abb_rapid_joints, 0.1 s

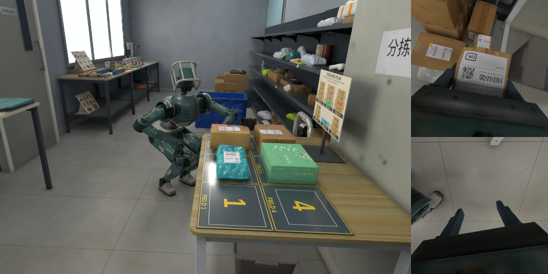R joints 86 69 -124 124 65 -62 7, 306 -298 411, -2 -3 -100, 82 -57 0, 74. L joints 83 2 -108 79 57 -91 127, 519 35 478, 41 40 -82, 70 -72 0, 87. Torso joints 20. Base. Camera 1660 -1434 1307, -65 68 -34, 71 70 3
T_ROB_R: MoveAbsJ [85.7,68.7,-124.0,124.1,65.5,-62.4,7.4], vmax, fine, tool0;
T_ROB_R: g_MoveTo 74.0;
T_ROB_L: MoveAbsJ [82.7,2.5,-108.3,78.9,57.3,-91.1,127.2], vmax, fine, tool0;
T_ROB_L: g_MoveTo 86.8;
Set_torso [20.5];
Set_base [0.0,0.0,0.0];

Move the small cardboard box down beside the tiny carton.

T_ROB_R: MoveAbsJ [85.7,68.7,-124.1,124.1,65.4,-62.3,7.4], vmax, fine, tool0;
T_ROB_L: MoveAbsJ [79.3,-0.1,-110.7,74.0,56.1,-88.0,128.5], vmax, fine, tool0;
T_ROB_L: g_MoveTo 80.4;
Set_base [-0.1,0.1,0.0];
